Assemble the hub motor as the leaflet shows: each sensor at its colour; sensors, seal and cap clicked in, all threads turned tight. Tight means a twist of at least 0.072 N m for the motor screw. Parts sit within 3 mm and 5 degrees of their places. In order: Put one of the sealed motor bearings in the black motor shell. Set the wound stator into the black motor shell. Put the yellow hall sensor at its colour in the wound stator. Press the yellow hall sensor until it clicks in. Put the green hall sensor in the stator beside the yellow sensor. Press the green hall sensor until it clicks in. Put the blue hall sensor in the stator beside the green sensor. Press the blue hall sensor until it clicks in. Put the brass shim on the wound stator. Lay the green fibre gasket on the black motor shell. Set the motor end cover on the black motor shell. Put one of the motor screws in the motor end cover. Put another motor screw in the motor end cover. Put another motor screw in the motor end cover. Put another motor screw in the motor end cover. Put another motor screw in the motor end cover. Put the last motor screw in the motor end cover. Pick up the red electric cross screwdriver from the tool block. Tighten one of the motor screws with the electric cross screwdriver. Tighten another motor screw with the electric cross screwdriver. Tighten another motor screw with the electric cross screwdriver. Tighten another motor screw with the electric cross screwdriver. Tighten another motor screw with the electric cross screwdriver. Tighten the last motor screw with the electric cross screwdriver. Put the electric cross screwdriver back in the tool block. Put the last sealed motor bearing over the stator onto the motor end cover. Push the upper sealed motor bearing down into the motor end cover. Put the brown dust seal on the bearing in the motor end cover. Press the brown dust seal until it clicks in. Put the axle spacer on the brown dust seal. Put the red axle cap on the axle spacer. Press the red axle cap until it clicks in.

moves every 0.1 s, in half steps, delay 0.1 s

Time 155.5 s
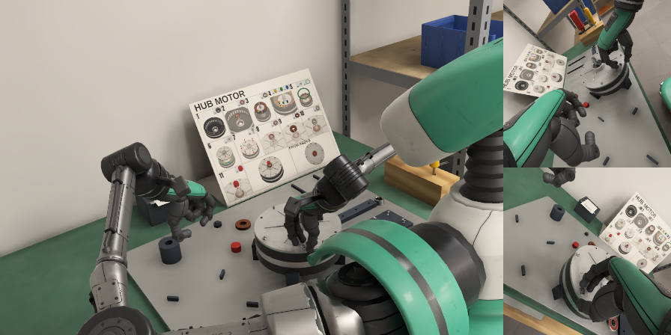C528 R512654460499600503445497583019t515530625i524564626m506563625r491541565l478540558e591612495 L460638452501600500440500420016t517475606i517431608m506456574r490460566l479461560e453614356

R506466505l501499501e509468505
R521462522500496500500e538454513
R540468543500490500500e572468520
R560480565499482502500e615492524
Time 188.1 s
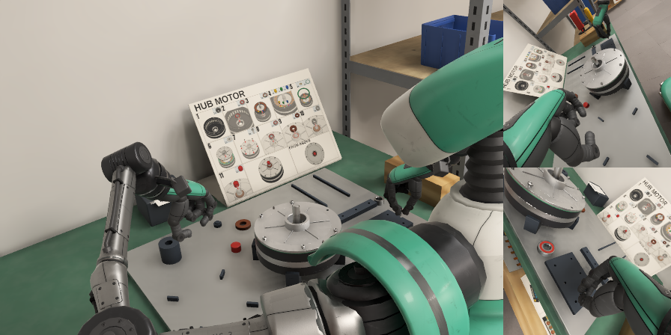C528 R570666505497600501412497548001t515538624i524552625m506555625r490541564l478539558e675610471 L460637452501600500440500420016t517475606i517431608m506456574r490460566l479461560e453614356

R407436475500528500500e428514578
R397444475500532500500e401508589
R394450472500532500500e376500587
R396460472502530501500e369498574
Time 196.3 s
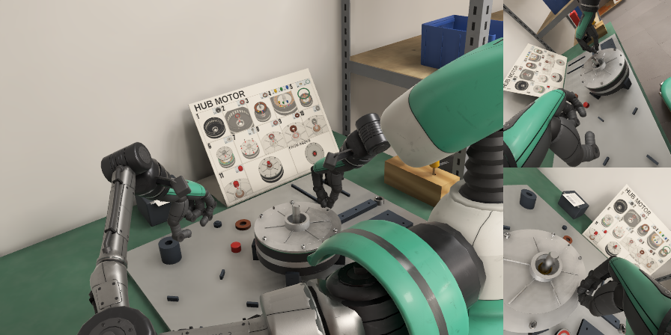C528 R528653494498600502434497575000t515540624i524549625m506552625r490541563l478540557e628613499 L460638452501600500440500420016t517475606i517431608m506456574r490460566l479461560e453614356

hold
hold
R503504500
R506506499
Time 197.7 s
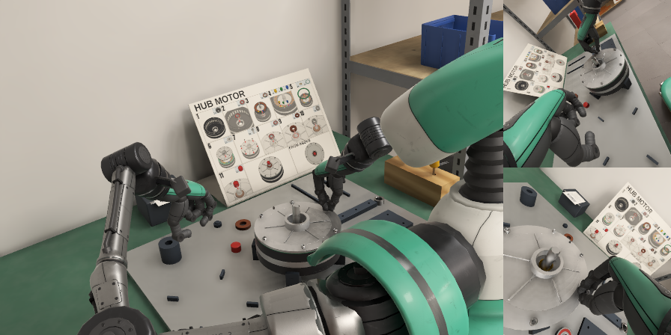C528 R529655494498600502434497575000t515541624i524549625m506552625r490541563l478540557e629614498 L460638452501600500440500420016t517475606i517431608m506456574r490460566l479461560e453614356

R500504500
R500504500
hold
R500506500
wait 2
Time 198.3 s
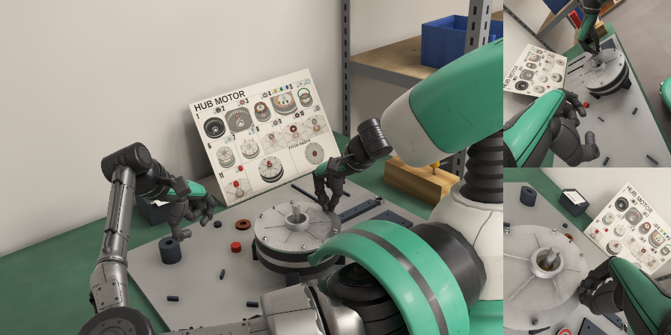C528 R529655494498600503434497575000t515541624i524549625m506552625r490541563l478540557e629614498 L460638452501600500440500420016t517475606i517431608m506456574r490460566l479461560e453614356

R500502500
R500498500
hold
R497498500
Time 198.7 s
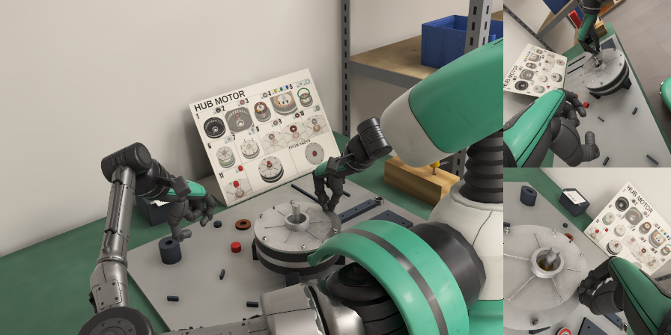C528 R529655494498600502434497575000t515541624i524549625m506552625r490541563l478540557e629614498 L460638452501600500440500420016t517475606i517431608m506456574r490460566l479461560e453614356

hold
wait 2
R502500501
hold
hold
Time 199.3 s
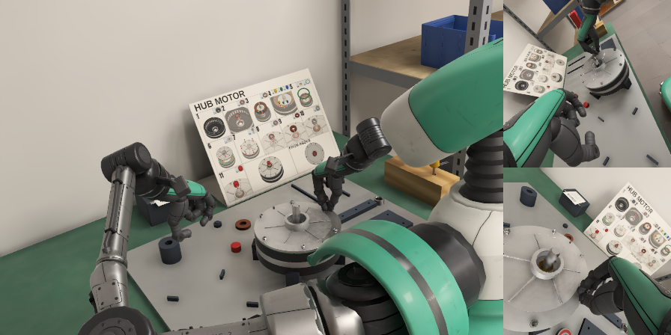C528 R529655494498600502434497575000t515541624i524549625m506552625r490541563l478540557e629614498 L460638452501600500440500420016t517475606i517431608m506456574r490460566l479461560e453614356

R501500498
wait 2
Rl501500500
Rt500500499i500502501m500501500
Rt500498500i500505501m500503500r500500502l500500501
Rt500497500i500506500m500504500l500499503
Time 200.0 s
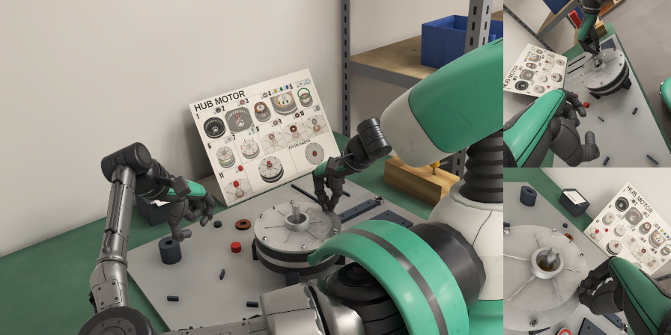C528 R529655494498600502434497575000t515541624i524550625m506553625r490541563l479540557e629614498 L460638452501600500440500420016t517475606i517431608m506456574r490460566l479461560e453614356

Rt500497501i500505500r500500502
Rr500500502
hold
hold
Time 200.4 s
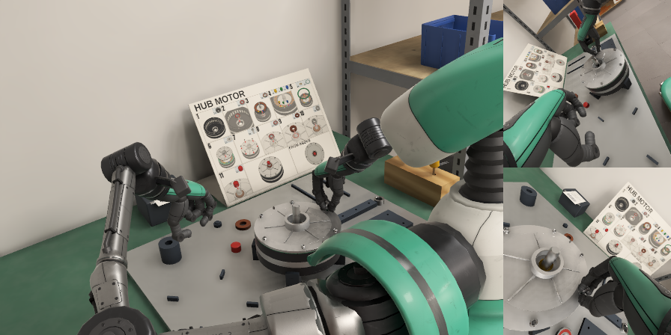C528 R529655494498600502434497575003t515538624i524556625m506556625r490540566l479539559e629614498 L460638452501600500440500420016t517475606i517431608m506456574r490460566l479461560e453614356

Rt500499500
R500498500499500502500
R500498500497500500500t500498500
R502496501493500499500t500499500
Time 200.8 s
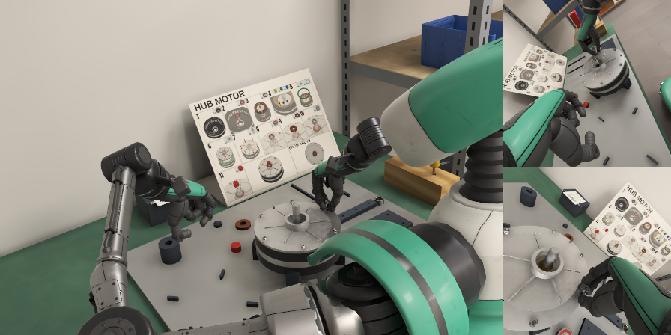C528 R529655494498600501434498575004t515537624i524556625m506556625r490540566l479539560e629614498 L460638452501600500440500420016t517475606i517431608m506456574r490460566l479461560e453614356

R502496501486500499500
R503496500484500497500t500501500
R504498498484500497500
R504498498487500500500
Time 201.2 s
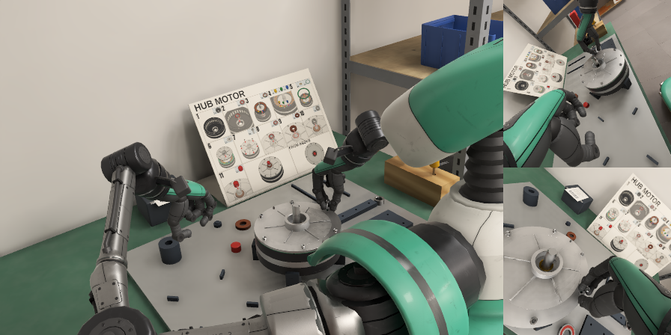C528 R529654494499600491435507575004t515537624i524556625m506556625r490540566l479539560e630614498 L460638452501600500440500420016t517475606i517431608m506456574r490460566l479461560e453614356

R503502500493500499500
R500502500496500499500
hold
hold
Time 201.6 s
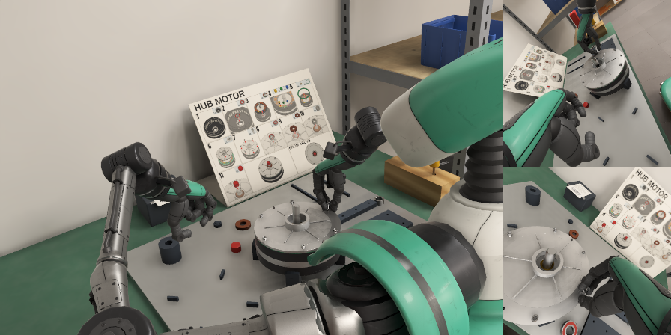C528 R530655493500599486435510575003t515538624i524556625m506556625r490540566l479539560e630614498 L460638452501600500440500420016t517475606i517431608m506456574r490460566l479461560e453614356

R501500498
hold
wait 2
R500500500
R500502500
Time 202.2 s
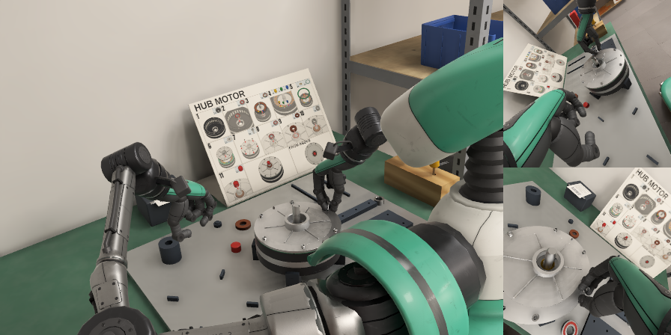C528 R530655493500599487435510575003t515538624i524556625m506556625r490540566l479539560e631614498 L460638452501600500440500420016t517475606i517431608m506456574r490460566l479461560e453614356

hold
R500502500
R500504500
hold
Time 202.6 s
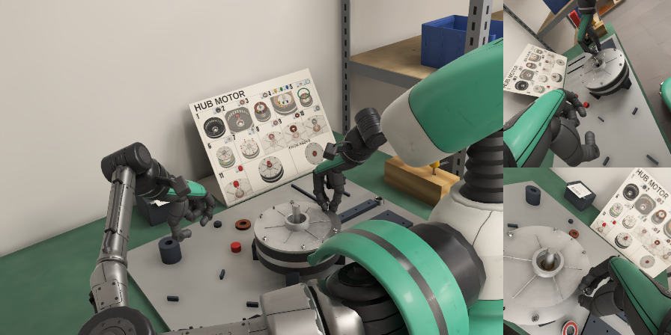C528 R530655493499599487435510575003t515538624i524555625m506556625r490540566l479539560e631615498 L460638452501600500440500420016t517475606i517431608m506456574r490460566l479461560e453614356

Ri500501500m500500501
R501504498
Rm500501501
Ri500502501
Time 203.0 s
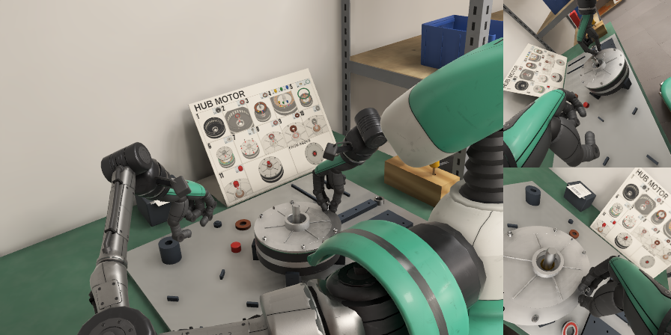C528 R530655493499599487435510575003t515538624i524556625m506555625r490540566l479539560e631615498 L460638452501600500440500420016t517475606i517431608m506456574r490460566l479461560e453614356

hold
Rm500502501
hold
hold
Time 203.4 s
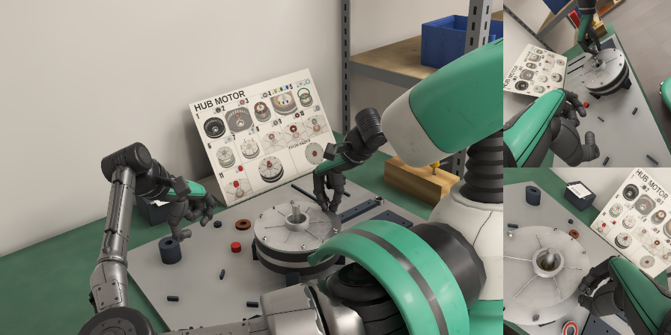C528 R530655493499599487435510575003t515538624i523556625m506556625r490540566l479539560e631615498 L460638452501600500440500420016t517475606i517431608m506456574r490460566l479461560e453614356

R500502500m500502501
hold
R500500500
Ri501502500
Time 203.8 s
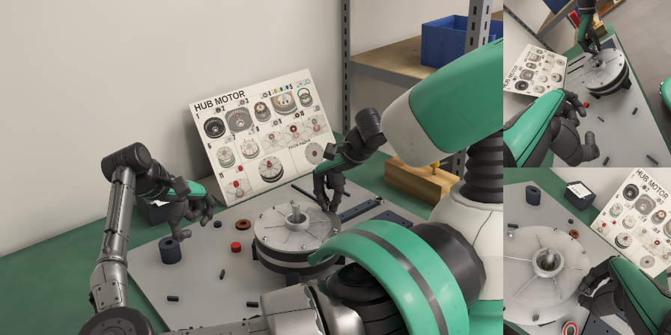C528 R530655493500599487435510575004t515538624i523556626m506556625r490540566l479539560e631615498 L460638452501600500440500420016t517475606i517431608m506456574r490460566l479461560e453614356

hold
hold
Ri500499500m501502501
hold
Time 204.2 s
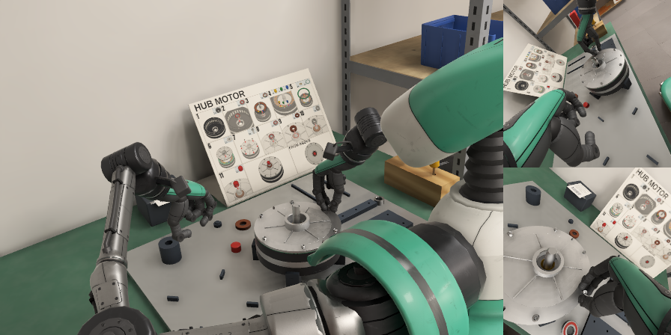C528 R530655493500599487435510575004t515538624i524558625m506556625r490540566l479539560e630614498 L460638452501600500440500420016t517475606i517431608m506456574r490460566l479461560e453614356

hold
hold
Rm500502501
R500500500i499499500
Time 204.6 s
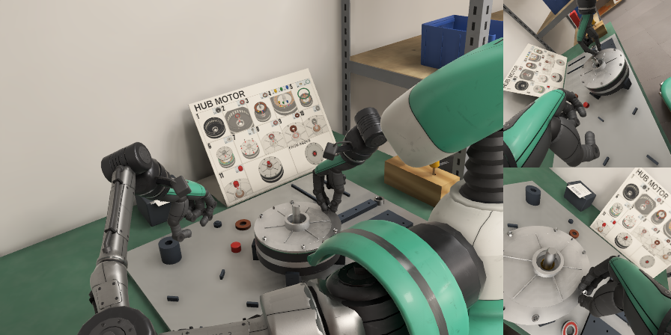C528 R530655493500599487435510575004t515537624i524557626m507556625r490540566l479539560e630614498 L460638452501600500440500420016t517475606i517431608m506456574r490460566l479461560e453614356

R499498502
hold
R496498502
R496498502
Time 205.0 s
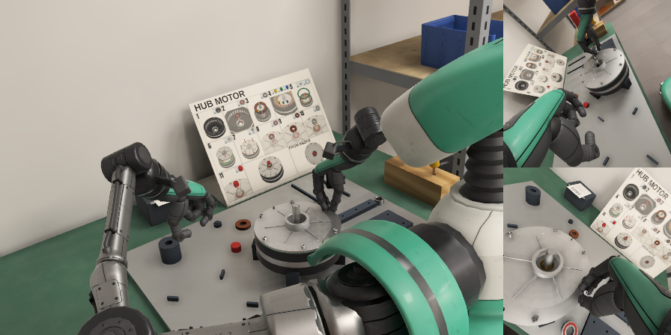C528 R529655494500599487435510575004t515537624i523556626m507557626r490540566l479539560e630614498 L460638452501600500440500420016t517475606i517431608m506456574r490460566l479461560e453614356

R496498505m499501500e494492501
R496500505
Rm500499500
Rm500499500
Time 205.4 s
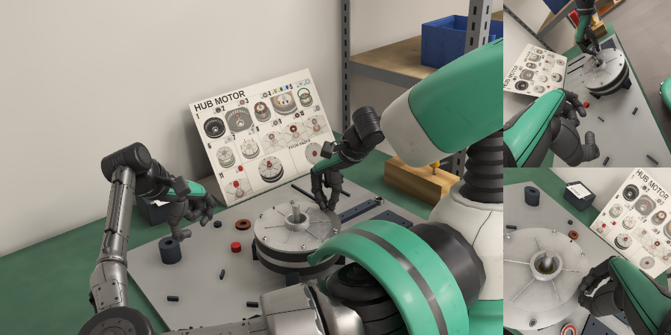C528 R528655494500599487435510575004t515537624i523556626m506558626r490540566l479539560e630614498 L460638452501600500440500420016t517475606i517431608m506456574r490460566l479461560e453614356

Rm500499500
Rm500499499
hold
hold
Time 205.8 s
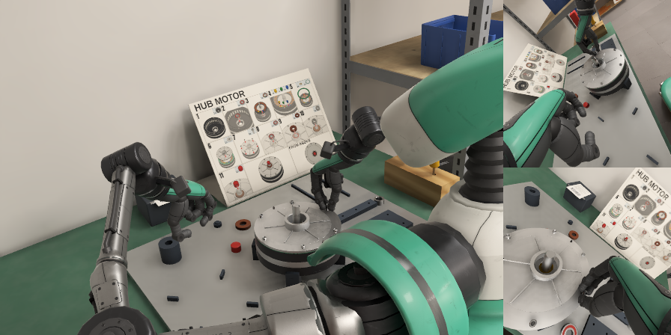C528 R529655494500599487435510575004t515537624i523556626m506557625r490540566l479539560e630614498 L460638452501600500440500420016t517475606i517431608m506456574r490460566l479461560e453614356

hold
hold
R498500499
hold
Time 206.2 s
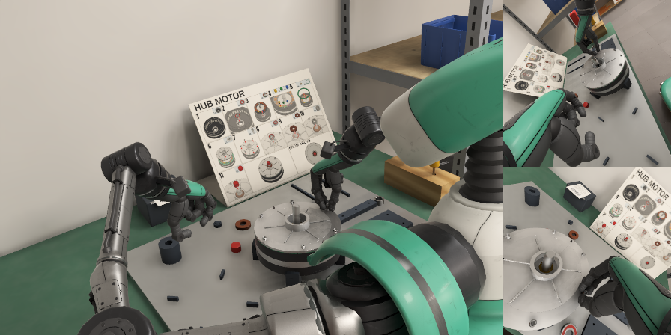C528 R528655494500599487435510575004t515537624i523556626m506557625r490540566l479539560e629614498 L460638452501600500440500420016t517475606i517431608m506456574r490460566l479461560e453614356

R498500499
hold
hold
hold
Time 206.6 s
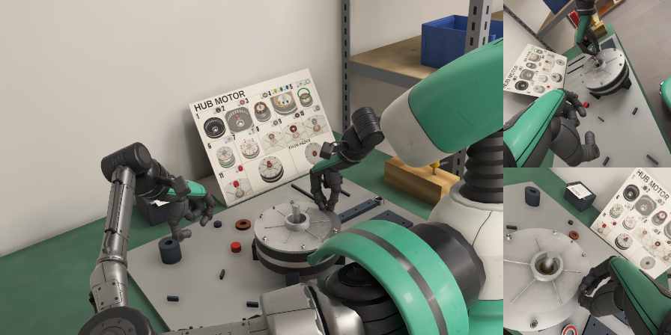C528 R528655494500599487435510575004t515537624i523556626m506557625r490540566l479539560e629614498 L460638452501600500440500420016t517475606i517431608m506456574r490460566l479461560e453614356

Rt500494500i501506500m500505500
Rt500492500i501508500m500507500
hold
hold
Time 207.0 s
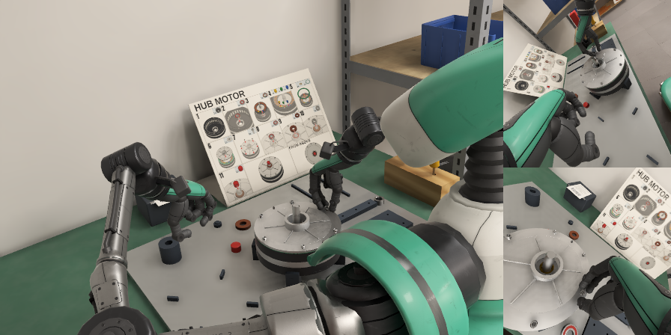C528 R528655494500599487435510575018t515530624i524563625m506562625r490540566l479539560e629614498 L460638452501600500440500420016t517475606i517431608m506456574r490460566l479461560e453614356

Rt500499500m500502501
Rm500502501
hold
hold
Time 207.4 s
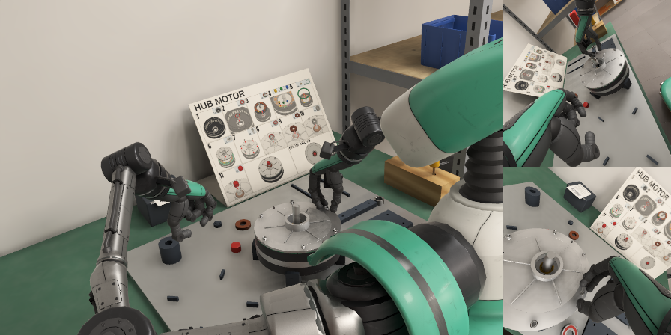C528 R528655494500599487435510575019t515530624i524564626m506563625r490540566l479539560e629614498 L460638452501600500440500420016t517475606i517431608m506456574r490460566l479461560e453614356

R500498500m500502501
hold
R500496500m500502500
hold
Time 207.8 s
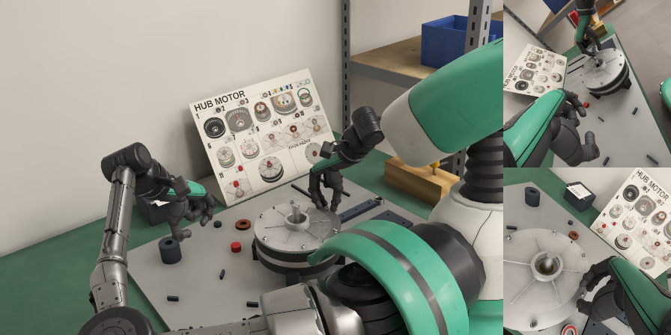C528 R528655494500599487435510575019t515530624i524564626m506565626r490540566l479539560e629613498 L460638452501600500440500420016t517475606i517431608m506456574r490460566l479461560e453614356

Rm500500499
Rm500499500
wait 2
R498498496506500502500
R496496492513500506500
R492494488519500508500
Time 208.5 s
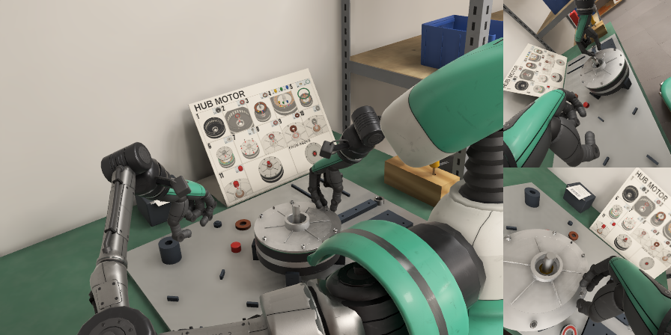C528 R528654494498599489434507575019t515530624i524564626m506564625r490540566l479539560e629613498 L460638452501600500440500420016t517475606i517431608m506456574r490460566l479461560e453614356

R489494488521500509500
R486498491521500509500
R485500496521500509500
R487502500515500507500
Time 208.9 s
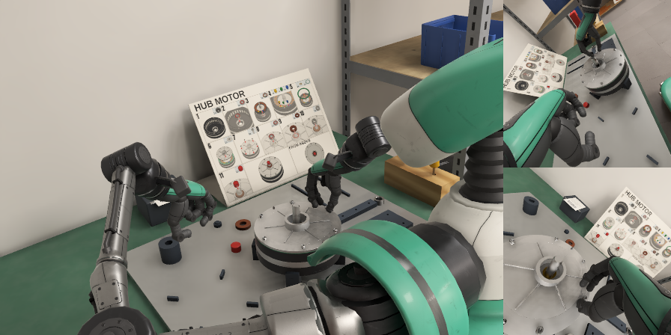C528 R525653492491599507435489575019t515530624i524564626m506564625r490540566l479539560e627614499 L460638452501600500440500420016t517475606i517431608m506456574r490460566l479461560e453614356

R491504505509500505500
hold
R501502506
R503500505
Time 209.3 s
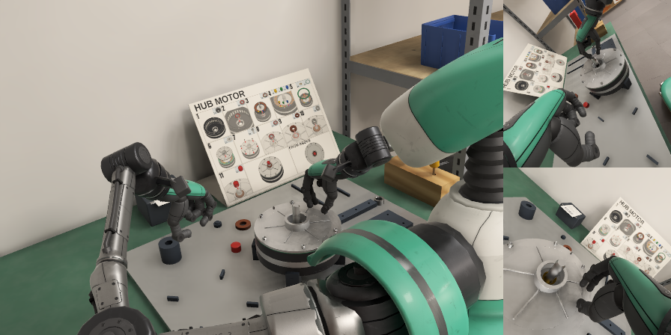C528 R523654493489599511435485574019t515530624i524564626m506564625r490540566l479539560e627615499 L460638452501600500440500420016t517475606i517431608m506456574r490460566l479461560e453614356

R505500507
R503498505
R502498504
R500498503
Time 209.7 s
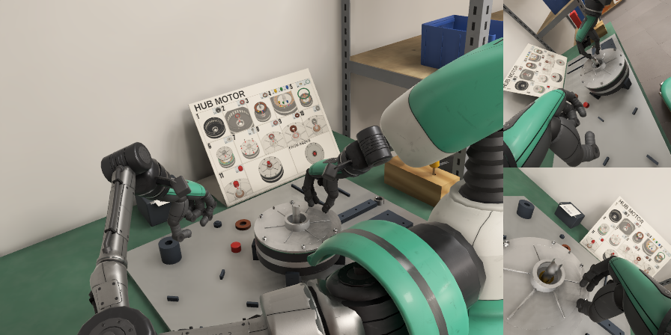C528 R524654495489599510435485574019t515530624i524564626m506564625r490540566l479539560e628615499 L460638452501600500440500420016t517475606i517431608m506456574r490460566l479461560e453614356

R502500504
hold
hold
hold
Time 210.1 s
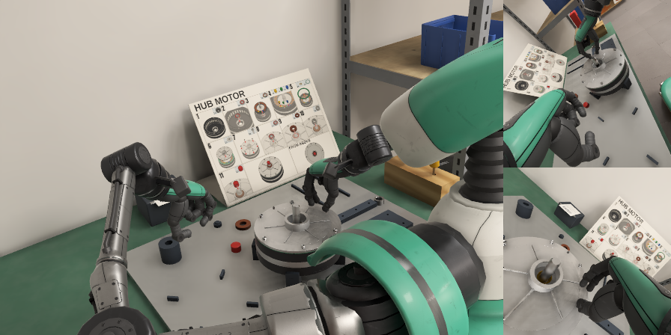C528 R524654495489599510435485574019t515530624i524564626m506564625r490540566l479539560e628615498 L460638452501600500440500420016t517475606i517431608m506456574r490460566l479461560e453614356

R504498495497500497500
R509498492495500493500
R512498495492500491500
R513500497492500491500
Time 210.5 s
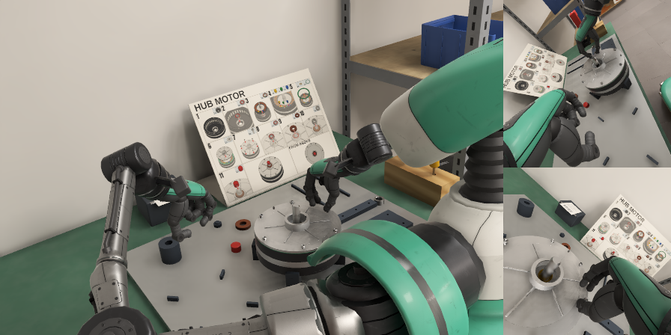C528 R525654494492599508434488575019t515530624i524564626m506564625r490540566l479539560e628614499 L460638452501600500440500420016t517475606i517431608m506456574r490460566l479461560e453614356

R511502499494500492500
R508504499495500493500
R507502501495500496500
hold
